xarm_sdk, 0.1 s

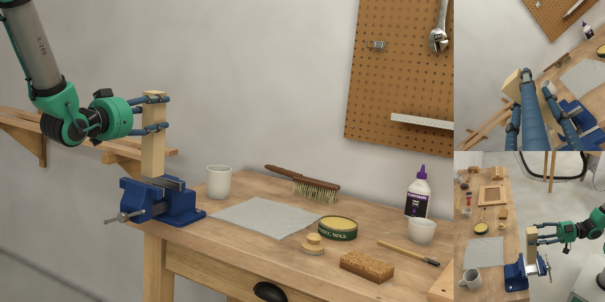R 612 -457 314, 71 -71 0, -71 -71 0, 62. Camera -767 -399 562, 95 -17 -24, -16 -99 6
arm.set_servo_cartesian([611.8, -457.4, 314.0, 156.8, -89.8, -21.7])
arm.set_gripper_position(414)

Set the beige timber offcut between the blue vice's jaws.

arm.set_servo_cartesian([611.5, -457.2, 311.6, 172.8, -89.9, -37.8])
arm.set_gripper_position(350)
